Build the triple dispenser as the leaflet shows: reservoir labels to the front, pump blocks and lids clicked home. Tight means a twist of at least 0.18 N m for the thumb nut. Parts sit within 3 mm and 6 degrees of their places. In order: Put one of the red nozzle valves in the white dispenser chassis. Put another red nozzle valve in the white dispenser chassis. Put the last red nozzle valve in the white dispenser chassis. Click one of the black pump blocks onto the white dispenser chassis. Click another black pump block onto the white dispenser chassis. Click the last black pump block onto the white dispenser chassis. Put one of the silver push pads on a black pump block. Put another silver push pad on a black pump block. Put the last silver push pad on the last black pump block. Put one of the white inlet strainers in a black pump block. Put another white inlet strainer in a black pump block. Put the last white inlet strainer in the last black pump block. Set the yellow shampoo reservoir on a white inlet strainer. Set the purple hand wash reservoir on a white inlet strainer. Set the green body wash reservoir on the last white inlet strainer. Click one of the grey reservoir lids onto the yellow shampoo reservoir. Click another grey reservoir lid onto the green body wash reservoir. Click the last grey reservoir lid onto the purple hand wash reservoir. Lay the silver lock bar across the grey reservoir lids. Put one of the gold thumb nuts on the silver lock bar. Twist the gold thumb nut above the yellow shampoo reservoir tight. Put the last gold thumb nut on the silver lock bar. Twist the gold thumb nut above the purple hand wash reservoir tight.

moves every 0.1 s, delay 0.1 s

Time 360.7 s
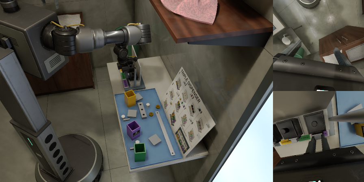C545 R485753536515599503522499403019e507647498 L352671626500600500412500547110e299585598

R500493499491499498500
R499495498487499497500
R499497500491500497500
hold
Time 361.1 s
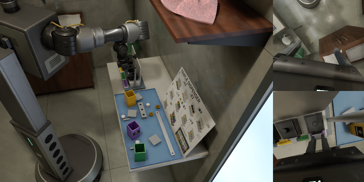C545 R486751536516598494523490403019e505645503 L353670625500600500412500547110e299585598

hold
hold
hold
hold
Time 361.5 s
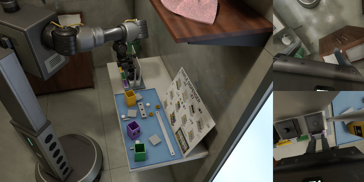C545 R486750536518598491522487403019e503645505 L353671625500600500412500547110e299585598

R500500500
R500500499
hold
hold
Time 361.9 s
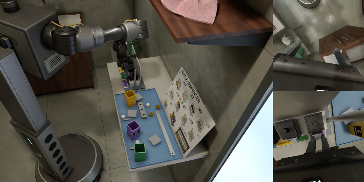C545 R485751536518598491522487403019e503645505 L352671626500600500412500547110e299585598

hold
hold
hold
R500503501
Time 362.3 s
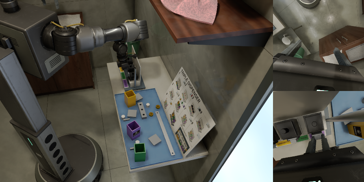C545 R486751535518598491522487403019e504645505 L353671625500600500412500547110e299585598

R501505501
R501505501
R500503501
R500502501504500501500
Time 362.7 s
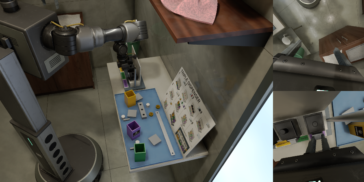C545 R486752536517598491522487403019e503646505 L352671626500600500412500547110e299585598

R500501500509500502500
R500500499509500502500
R500500499507500502500
R500501499504500501500
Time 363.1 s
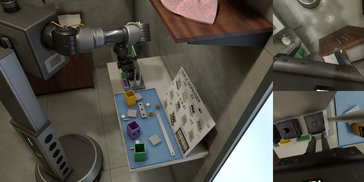C545 R486752536515599501522497403019e506647500 L353671626500600500412500547110e299585598

R499501499
hold
R499502499
R500503500
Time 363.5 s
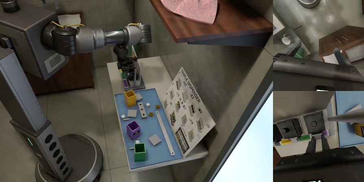C545 R485753536515599503522500403019e508647497 L352671626500600500412500547110e299585598

R500504500
R500505500
R500506500
R500506500
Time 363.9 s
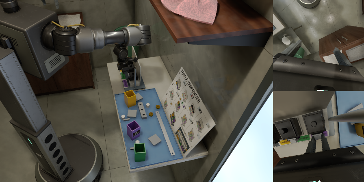C545 R485755536515599503522500403019e507648498 L352671625500600500412500547110e299585598

R500506499
R501504499
hold
hold
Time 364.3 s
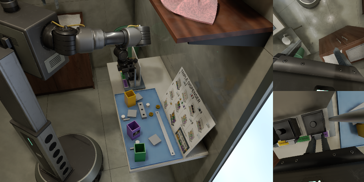C545 R485757536515599503523500403019e507650498 L352671626500600500412500547110e299585598

hold
R500501500500500500510
R500500500500500500507
R499494499
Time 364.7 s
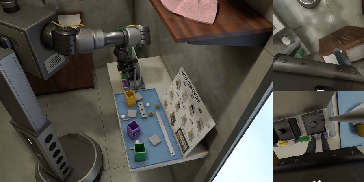C545 R485757536515599503523500403019e507650497 L352671626500600500412500547110e299585598

R498488499
R497480498
R497478494e507484495
R499482481500499500500e509487488
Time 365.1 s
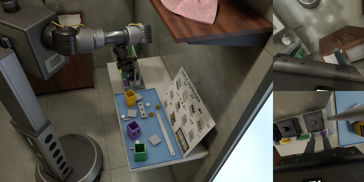C545 R485751535515599503523500403026e508647497 L353671626500600500412500547110e299585598

R504491467500498499500e514491477
R513498457501496498500e516497465
R523502455501495498500e518498455
R530505455501495498500e517498449
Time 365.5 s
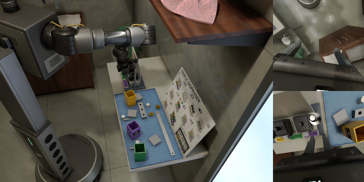C545 R488747521517598505527500404026e513643488 L352671626500600500412500547110e299585598

R534506458501495498500
R536506460501495497500
R537507462501495497506
R536508462501495497500
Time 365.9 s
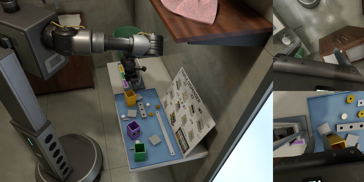C545 R502750504520598508533500406026e519642465 L353671626500600500412500547110e299586598

R537510461501495497500e501500442
R534513463501495498500
R530516466501496498500
R522518474501497498500
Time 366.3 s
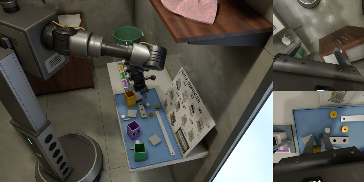C545 R516755488522597510540500408032e520642443 L352671625500600500412500547110e299585598

R515519482
R507516492
R502511497
R499506500
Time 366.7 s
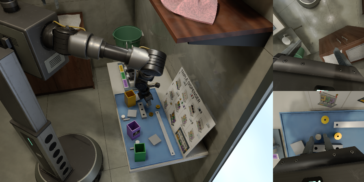C545 R522762482523597511542500409032e519644437 L352671626500600500412500547110e299585598

hold
hold
hold
R499502501
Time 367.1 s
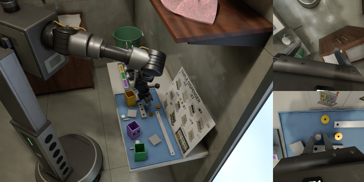C545 R521763482524597511542500409032e519645438 L352671625500600500412500547110e299585598

R498505502
R498508501
R499509500
R500509500
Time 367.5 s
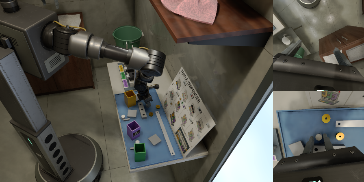C545 R521765482524597511542500409032e519646439 L352671626500600500412500547110e299585598

R501508500
R500507500
R500505500e498507498
R500503500
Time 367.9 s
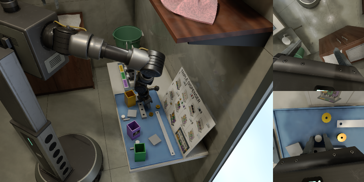C545 R521769482523597511542500409032e518648441 L352671626500600500412500547110e299585598

hold
hold
R500499500500500500479
hold
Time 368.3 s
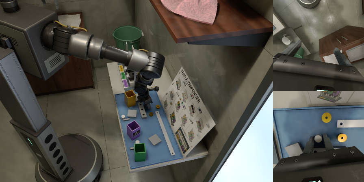C545 R521769482524597511542500409032e518650440 L352671626500600500412500547110e299585598

hold
hold
R499499500
R499493500
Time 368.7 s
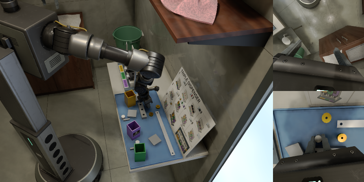C545 R521769482524597511542500409022e518649440 L352671626500600500412500547110e299585598

R498486501
R490477505
R479471511
R470469520
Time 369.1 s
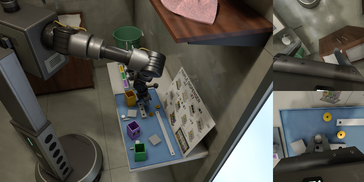C545 R518762484524597511542500409021e518647438 L353671626500600500412500547110e299585598

R465471529
R465476537e504500541
R466480542e502501554
R469484545e498503561
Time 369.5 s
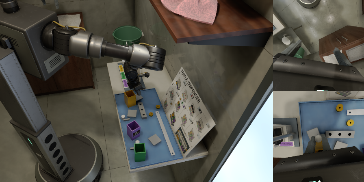C545 R504751496524596512542501409021e520645446 L352671625500600500412500547110e299585598

R471486548e495502563
R474488549e490502563
R475489550e487498562
R477490551
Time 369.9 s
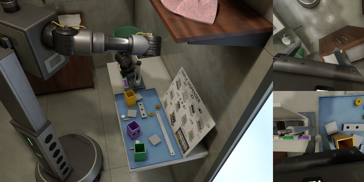C545 R494746513523597511542500409021e518646471 L353671626500600500412500547110e299585598

R479491553
R481492553
R483492554
R485493554
